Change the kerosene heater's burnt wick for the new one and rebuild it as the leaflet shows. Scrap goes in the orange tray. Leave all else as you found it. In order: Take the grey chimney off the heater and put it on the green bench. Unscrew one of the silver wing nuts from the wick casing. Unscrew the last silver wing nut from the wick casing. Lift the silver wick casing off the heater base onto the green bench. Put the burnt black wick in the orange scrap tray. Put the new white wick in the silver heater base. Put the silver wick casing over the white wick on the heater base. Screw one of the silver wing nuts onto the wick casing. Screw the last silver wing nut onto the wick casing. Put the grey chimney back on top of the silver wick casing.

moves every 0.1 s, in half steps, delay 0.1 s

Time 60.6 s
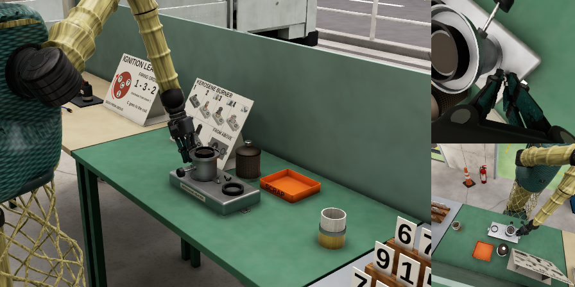C522 R476701726526595483423531556012e426532721

R500500500527592484500e488502504
R500500500527592484500e500500500
R500500500526592486500e503498499
R500500500524592485500e500500500
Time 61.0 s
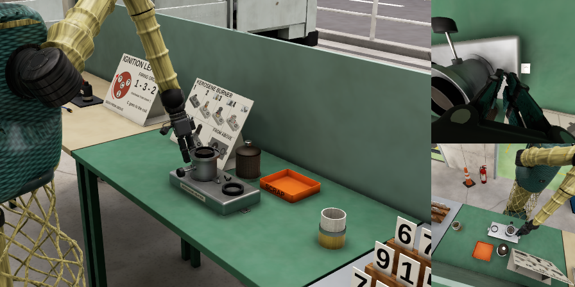C522 R476701726526595483484521596012e423532722

R500500500525592483500e500500500
R498500499525592483500e500500500
R498498499527592484500e500498500
R500500500527592484500e503498499
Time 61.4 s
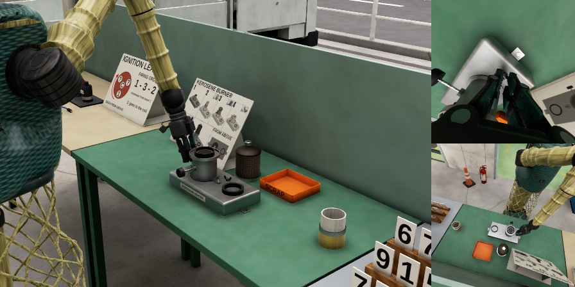C522 R476701726526595483551502586012e423532722

R500500500527592484500e500500500
R500502500524590485500e497502501
R503512499516562491500
R506526496508524496500
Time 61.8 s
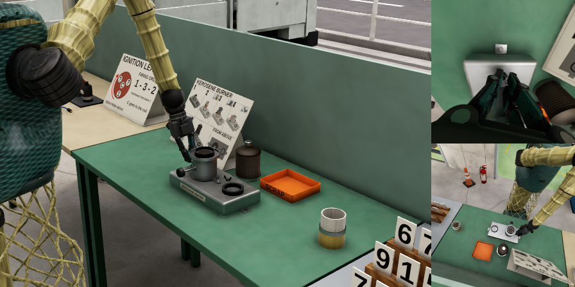C522 R476701726526595483592481533012e423532722

R506522496503504499500
hold
R500500500
hold
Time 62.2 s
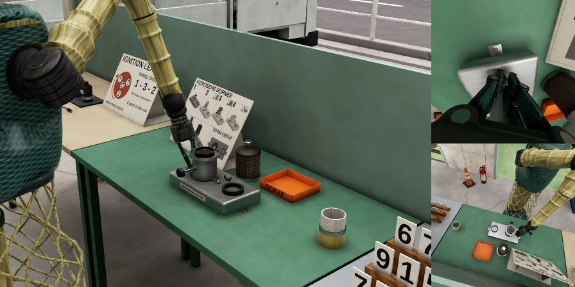C522 R477705725526595483595478522012e424536724

R499500502498496499500
R499500502490466505500
R500500500478426514500
R501500498473404518500e542492483
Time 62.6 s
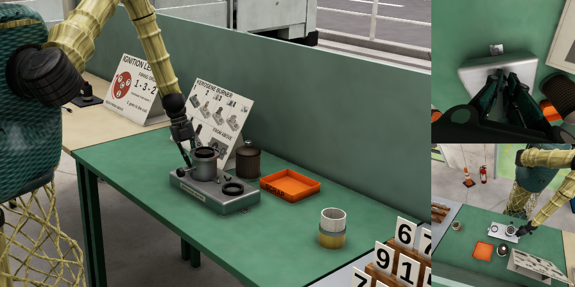C522 R477705725526595483593480532012e424536724

R501500498473398518500e548488478
R500500500473398518500
R499500502471398517500
R499498502471398517500e554492472
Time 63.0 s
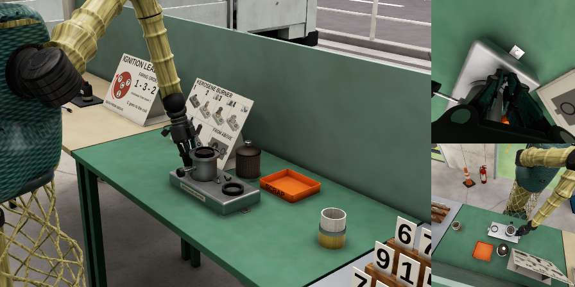C522 R477705725526595483547503588012e433534719

R499498502473398518500
R500500500473398518500e568494462
R500500500473398518500
R500500500473398518500
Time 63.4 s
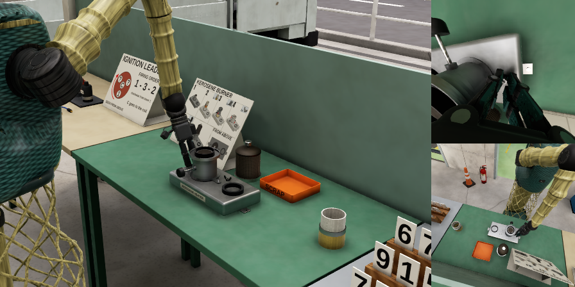C522 R477705725526595483462526589012e449533711

R500500500473398518500e571506459
R500500500471398517500
R500500500471398517500
R500500500471398517500e555512464
